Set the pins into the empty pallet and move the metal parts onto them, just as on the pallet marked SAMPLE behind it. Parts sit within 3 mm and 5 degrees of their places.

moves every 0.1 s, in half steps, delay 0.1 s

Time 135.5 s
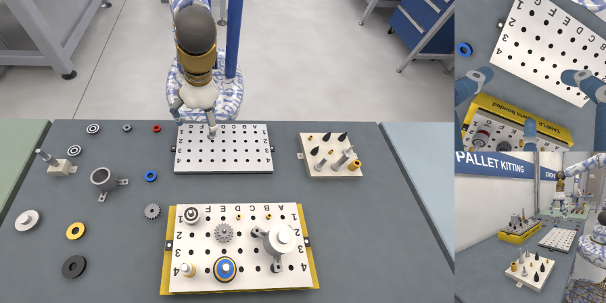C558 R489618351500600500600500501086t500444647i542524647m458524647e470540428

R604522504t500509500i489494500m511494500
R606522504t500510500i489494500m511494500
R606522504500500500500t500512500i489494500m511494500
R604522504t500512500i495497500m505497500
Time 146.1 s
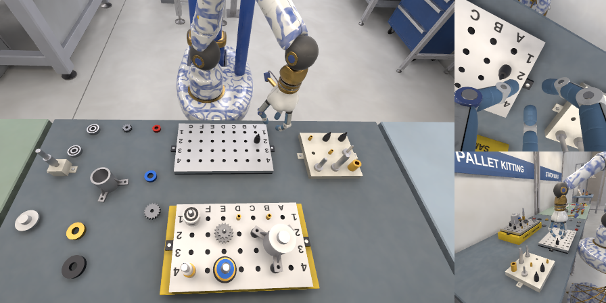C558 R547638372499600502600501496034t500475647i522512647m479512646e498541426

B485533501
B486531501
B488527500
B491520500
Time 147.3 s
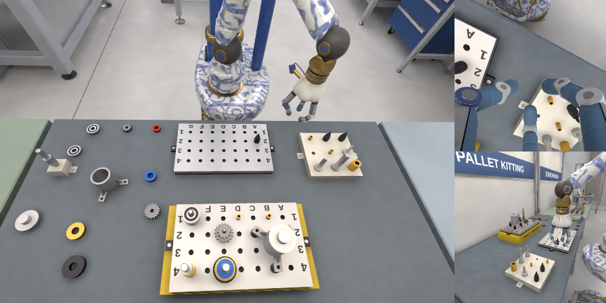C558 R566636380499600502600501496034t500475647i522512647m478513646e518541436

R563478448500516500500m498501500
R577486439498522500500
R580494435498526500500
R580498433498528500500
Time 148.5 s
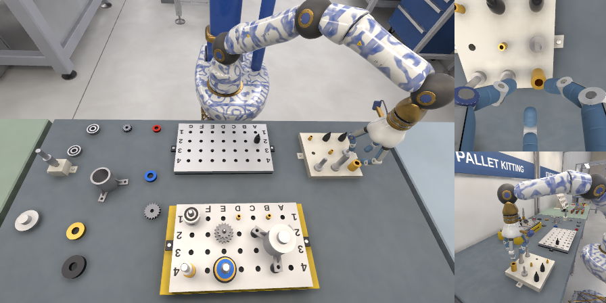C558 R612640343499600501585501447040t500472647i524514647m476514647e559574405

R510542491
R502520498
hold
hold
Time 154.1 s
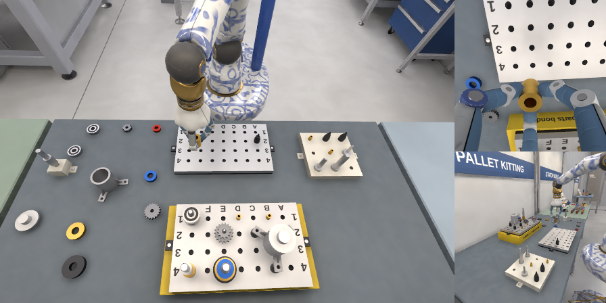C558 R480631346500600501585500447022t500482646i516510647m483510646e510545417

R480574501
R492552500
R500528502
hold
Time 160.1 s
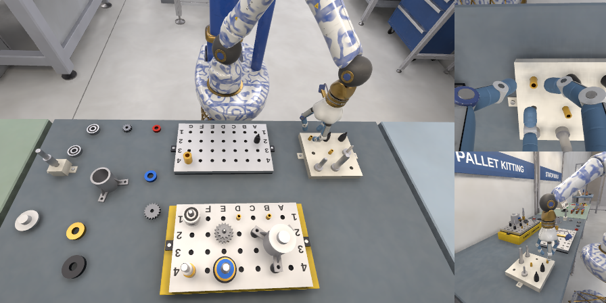C558 R583650371499600501587501451040t500472646i525514647m476514646e538549425

hold
hold
hold
R504510500500498498500
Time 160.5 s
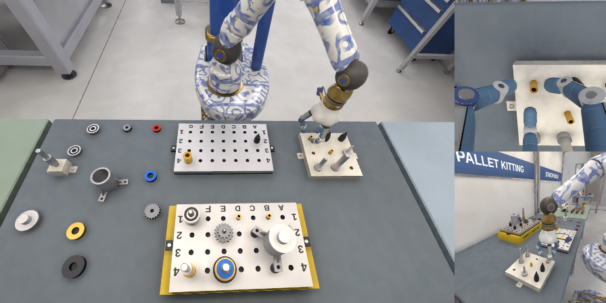C558 R583652371499600500587501451040t500472646i525514647m476514646e538549425

R508522498
R506526498500500498500
R502520500
R498510502
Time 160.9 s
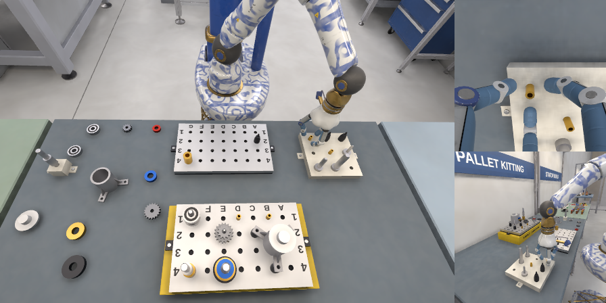C558 R584657370501600500588500452040t500472646i525514647m476514646e540550423

hold
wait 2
Rt500505500i495497499m504498500
hold
Rt500505500i495497500m504498500
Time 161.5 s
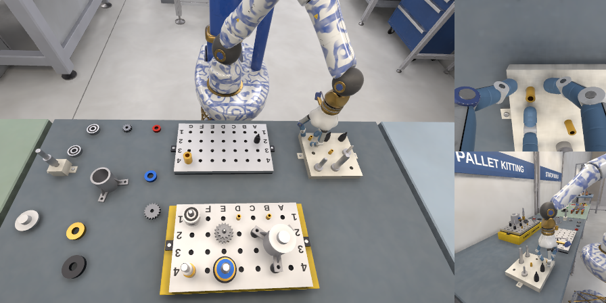C558 R584657370501600500588499452036t500475646i523513647m477513646e540551423

Rt500505500i496498500m504498500
Rt500505500i496498500m504498500
Rt500505500i496498500m504498500
Rt500505500i496498500m504498500
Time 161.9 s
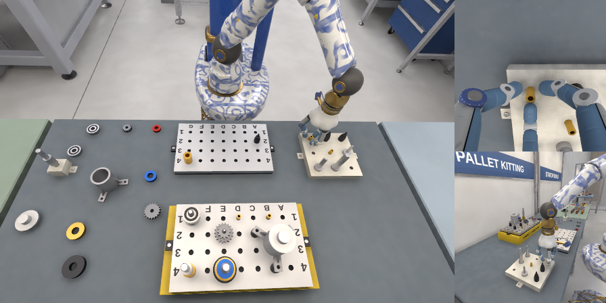C558 R584657370501600500588499452024t500481646i518510646m482511646e540551423

Rt500505500i496498500m504497500
Rt500505500i496498500m504497500
Rt500505500i496497500m504497500
Rt500505500i496497500m504498500
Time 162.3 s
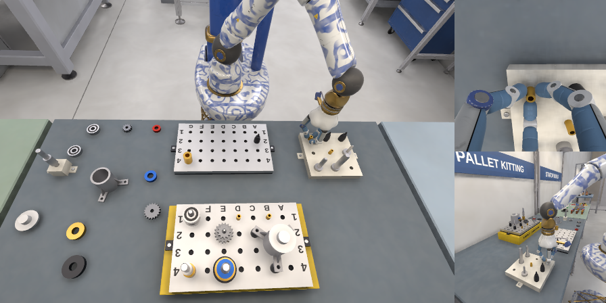C558 R584657370501600500588499452013t500487646i513508647m486508647e540551423

Rt500503500i495497500m504498500
Rt500499500i499500500m505498500
Rt500504498i495497497m504498498
Rt500508496i490494494m509495495
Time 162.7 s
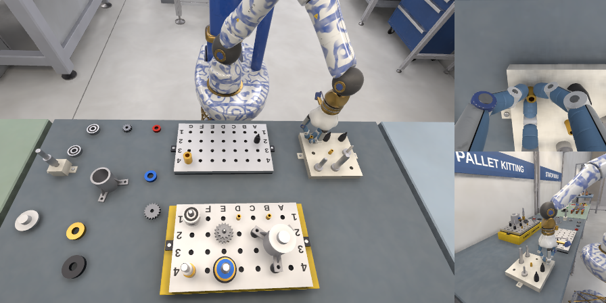C558 R584657370501600500588499452009t500488647i512507648m489506648e540551423

Rt500511494i487493492m511494492
R500494500t500508496i490494494m509495494
R500482498
R500468498
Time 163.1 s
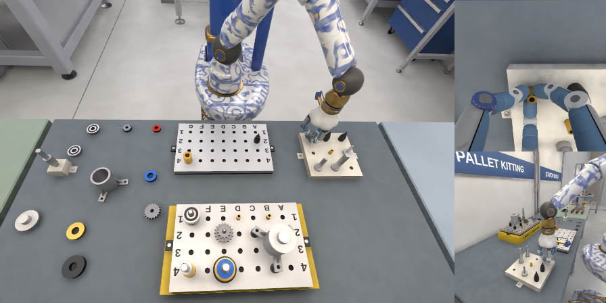C558 R584656370501600500588500452007t500490646i511506647m489506646e540550423

R498458500
R482458503
R456462507498500500500
R432470508
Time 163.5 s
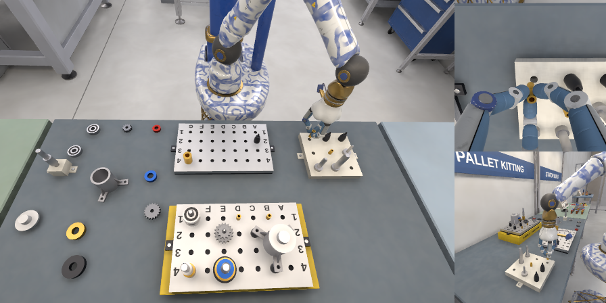C558 R581648371501600500588499452007t500490646i511506647m489506646e536548426

R413478511496500500500
R403490512496502502500t500509496i488493493m511494494
R399496514496502502500t500510495i487492492m512493493
R401500512496502500500i486492492
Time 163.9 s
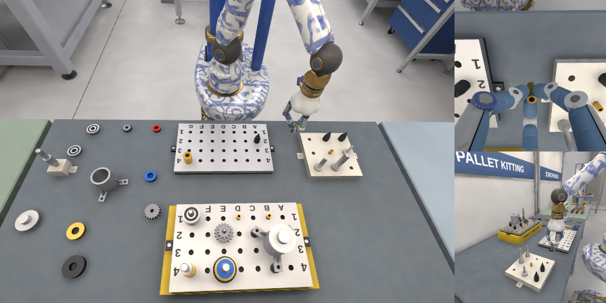C558 R562644373501600496587497451007t500490646i511506647m490506646e522542432

R399502512494502500500
R399504512494502502500m513493493
R401508512496502502500
R405514512496502502500
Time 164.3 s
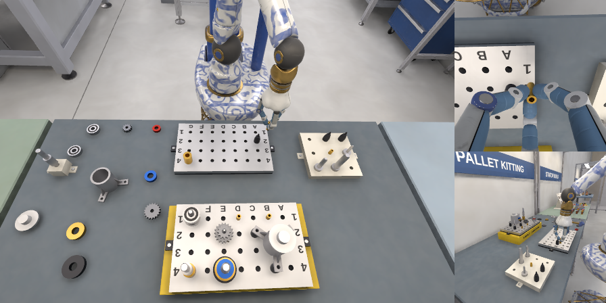C558 R540645375502600492587495450007t500490646i511506646m489506646e507540439

R414520511
R436524510498500502500e475502510
R464526504
R484520501
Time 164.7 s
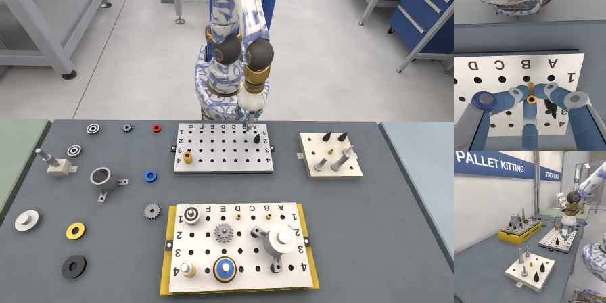C558 R524650377502599490586494450007t500490646i511506646m490506646e499539444

Rt500509496i489492493m511494494
R500502500t500507496i491494494m509496495
hold
R500500500
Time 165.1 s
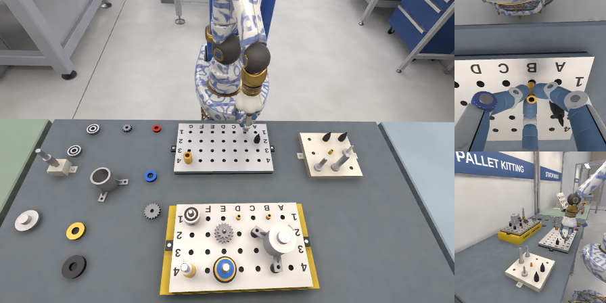C558 R523652377501600490586494450007t500490646i511506646m490506646e500539443

R500502500500500498500
R500508500
R502510500498500498500
R502506500
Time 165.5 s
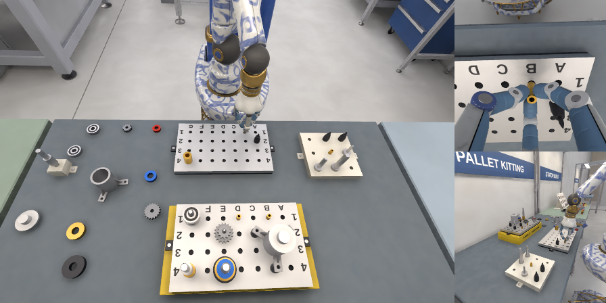C558 R523653377502599490586493450007t500490646i511506646m490506646e500539443

R500502500500500498500
R500502502
R500502502
R500502500502500500500
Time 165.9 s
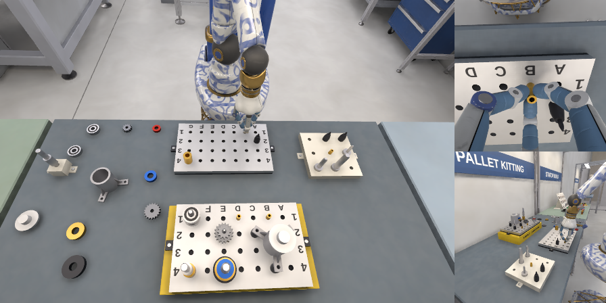C558 R523654377503599489586492450007t500490646i511506646m490506646e501539443

R500502498506500500500
R500504496510500501500
R500506496512500501500
R500506494512500499500
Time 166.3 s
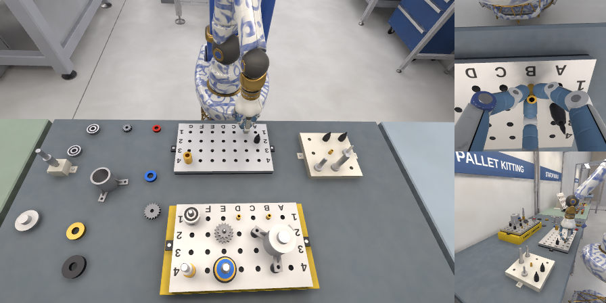C558 R523655377502600495586496449007t500490646i511506646m490506646e503539440

R500508496508500500500
R500510498504500500500
R500510500
R500506500
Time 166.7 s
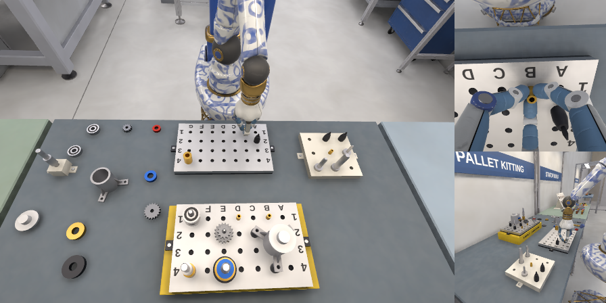C558 R523657376502600500586498449007t500490646i511506646m490506646e509540436

R500504500
hold
hold
hold
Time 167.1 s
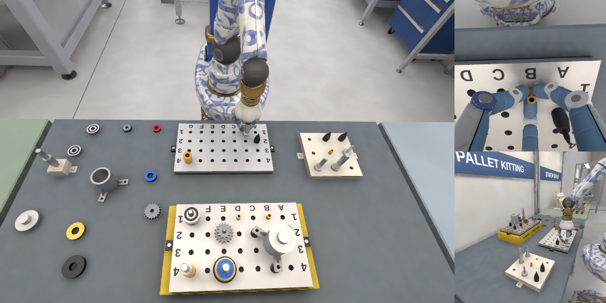C558 R523657376502600500586498449007t500490646i511506646m490506646e509540435

Rt500504499i495497498m504497498
Rt500499500i499500500m501500500
Ri501500500m499501500
Rt500499500i501501500m499501500
Rt500498499i502501499m498501499
Rt500497500i502501500m498501500
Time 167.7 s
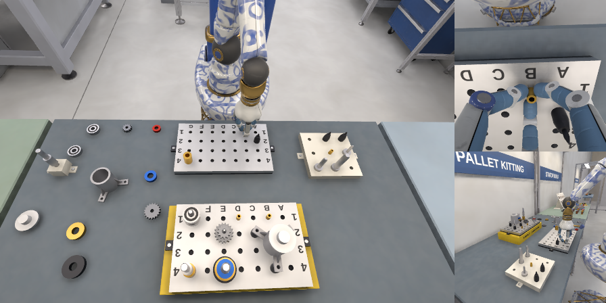C558 R523657376502600500586498449011t500488647i513507647m488507646e509540435

Rt500492500i506503500m494503500
Ri504503500
hold
Rt500498500i501501500
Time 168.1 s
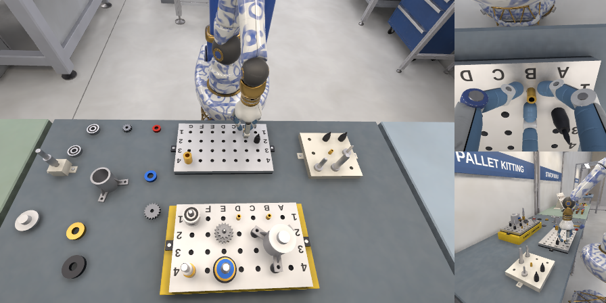C558 R523657376502600500586498449023t500481646i517509646m483509646e509540435

hold
hold
R500484500t500494500i505503500m495503500
R504466500t500492500i507504500m494504500
R516448497
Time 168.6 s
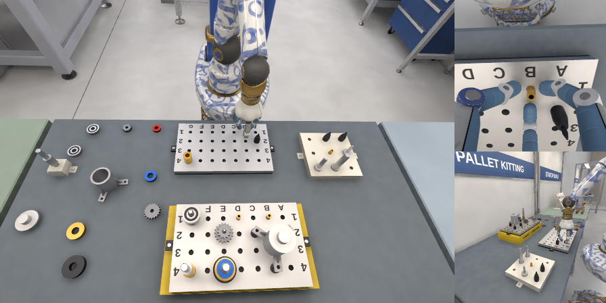C558 R523655376502600500586498449030t500477646i520511646m480511646e508540436

R532438492
R557442485
R579454479500500502500
R595470476
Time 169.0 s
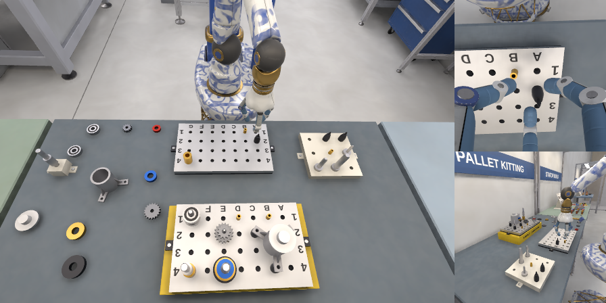C558 R532643374502600500586498449040t500472646i524514646m476514646e504539440

R601482478
R603492476
R603498476
R603500476500498500500
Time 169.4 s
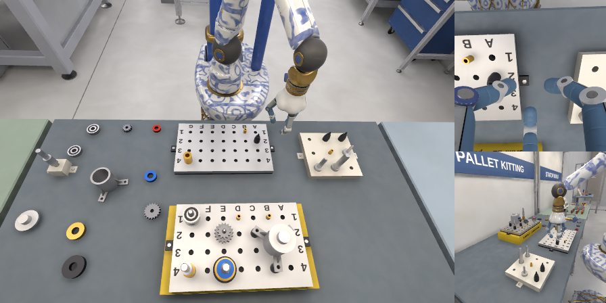C558 R554639369501600500586499449040t500472646i524514646m476514646e516541434

R603500476e574524472
R603500476e575528476
R603500476
R603500476
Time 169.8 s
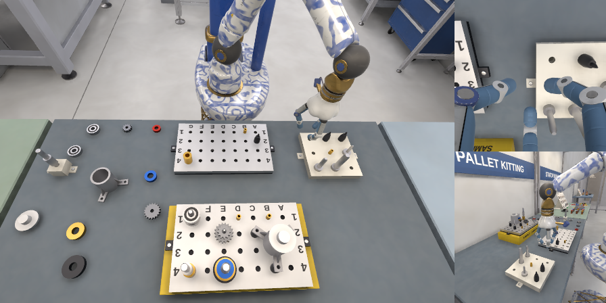C558 R576639364500600500587500450040t500472646i524514646m476514646e532546428

R603500476500500500500
R603502476
R601508474498498498500
R595514476498498498500
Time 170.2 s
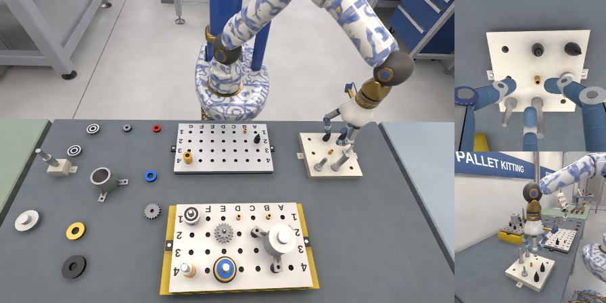C558 R599639360499600501587501450040t500472646i524514646m476514646e547555421

R583520479
R555526485
R528528492
R510516497
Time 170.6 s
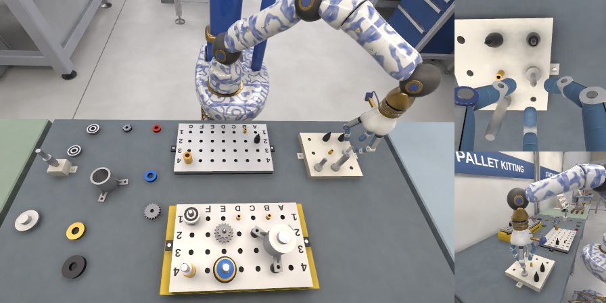C558 R614643356499600500587501451040t500472646i524514646m476514646e558567414

hold
hold
R500500500
R500504500
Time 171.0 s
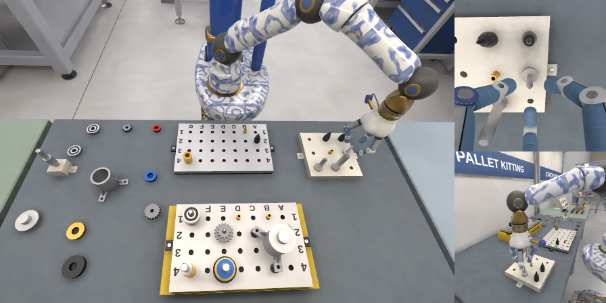C558 R615645356500600500587500451040t500472646i524514646m476514646e559568413

R498516502
R496532502
R498546502
R498554502e514512501
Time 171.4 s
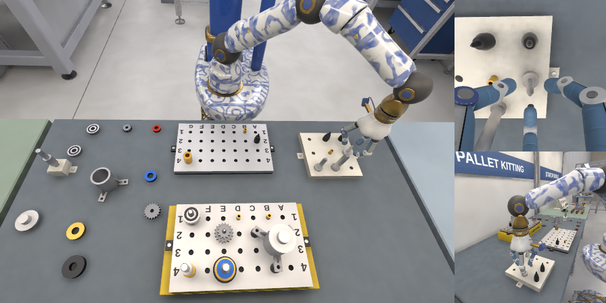C558 R614650356500600500587500451040t500472646i524514646m476514646e560568413

R498544500
R498528500
R498512498
hold
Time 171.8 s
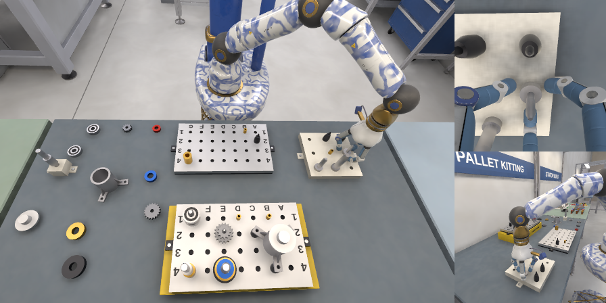C558 R614658356500600500587500451040t500472646i524514646m476514646e562571413

hold
Rt500505500i496498500m503498500
hold
Rt500505500
Rt500505500i497498500m503498500
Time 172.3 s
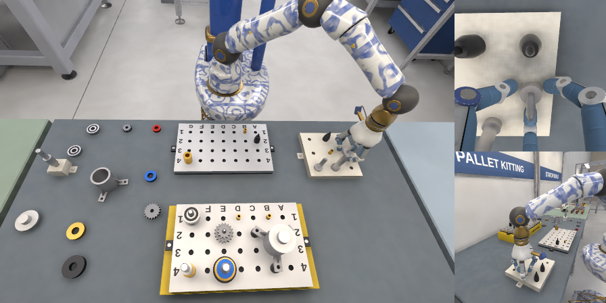C558 R614658356500600500587500451035t500475646i522513646m478513646e562571413

Rt500505500i497498500m503498500
Rt500505500i497498500
Rt500505500i497498500m503498500
R500502500t500499500i501500501m503498501
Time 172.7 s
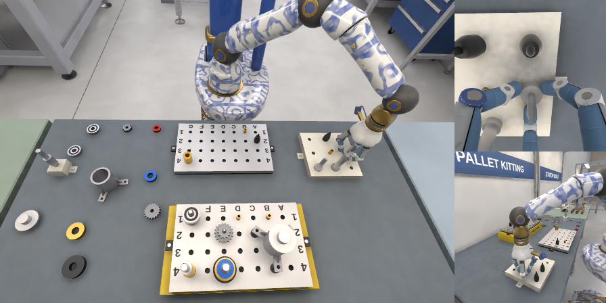C558 R614658356500600500587500451027t500480647i520511646m481511646e562571413

Rm503498500
Rt500504499i497498499m503499499
Rt500512496i488494495m510495495
Rt500518492i480489489m518490489
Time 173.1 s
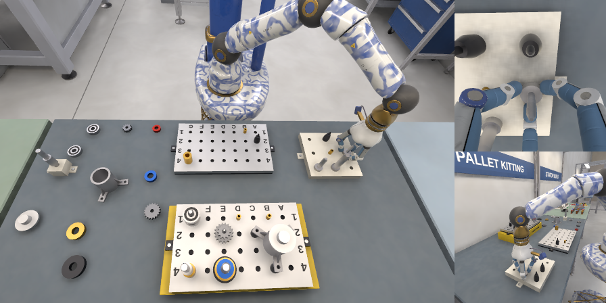C558 R614658356500600500587500451025t500481647i519511646m483510646e562571413

R500494500t500518491i478487487m520488487
R502482500
R500462500
R496444500i479488488
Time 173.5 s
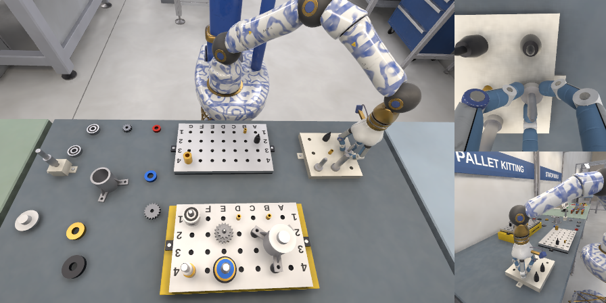C558 R614655357500600500587500451022t500483646i518510646m484509645e561570413

R476438501
R448438503
R422448507
R406462508
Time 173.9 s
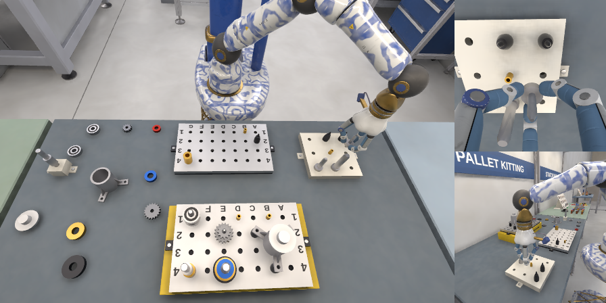C558 R606643357500600500587500451021t500483646i518510646m484509645e556563416

R396478508
R392490510
R390496510m519490489e441462525
R392498510502498502500e445468525
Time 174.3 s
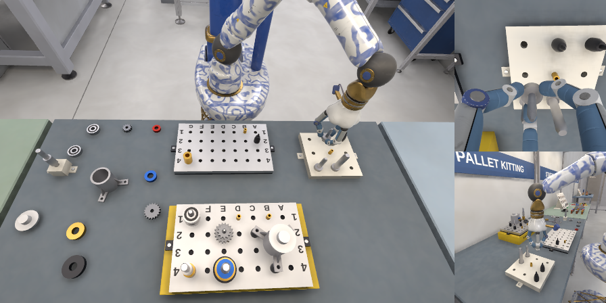C558 R584639359501600500587499451021t500483646i518510646m484509645e541551421

R392498510
R392498508
R390498508
R392500510
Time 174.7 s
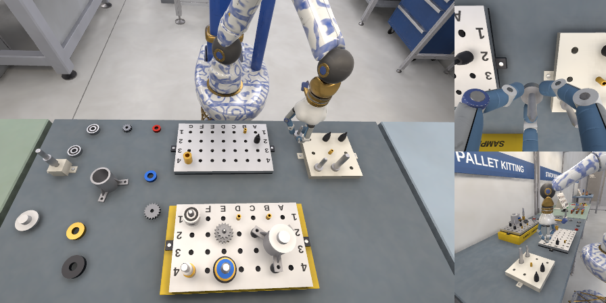C558 R561639360501600500588499452021t500483646i518510646m484509645e528545426

R392500508
R392498508500498502500
R392498508
R392498508
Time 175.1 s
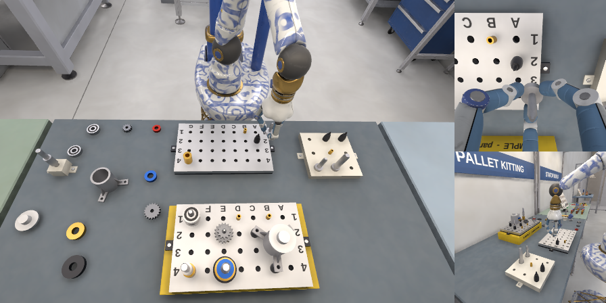C558 R537639362501600500588499452021t500483646i518510646m484509645e516541431

R394500508
R394502508
R392508508
R394518508i478489487
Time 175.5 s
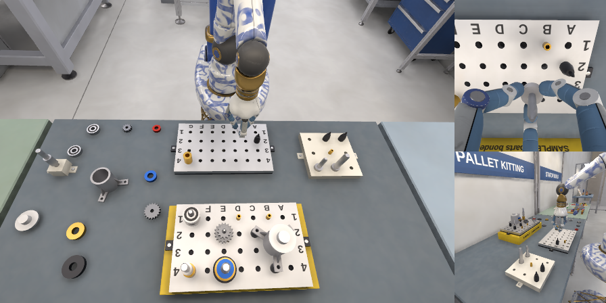C558 R514639364500600500588499452021t500483646i518510646m484509645e507540436

R408532507
R426550506502498502500
R450554505
R476544501500500502500
